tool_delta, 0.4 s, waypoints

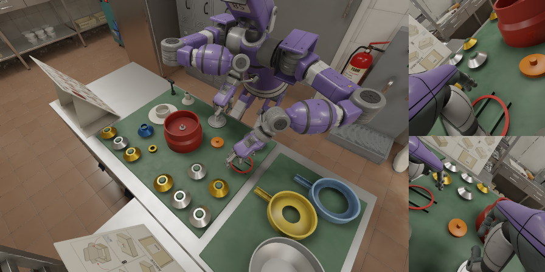R 64 610 624, 0 100 -2, -71 -2 -70, 10, tips 18 29 106, 17 65 107, 6 43 74, -10 40 66. L 122 671 434, -1 100 0, 92 1 40, 96, tips 15 12 123, 23 -106 124, 6 -106 125, -10 -40 66. Base. Camera 1585, -3 77 64, 100 4 0

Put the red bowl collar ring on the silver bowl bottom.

R441476483501498531501t500499500i500500500m500500500r500500500 L500500502500500500500t500500500i500500500m500500500r500500500 B500500500
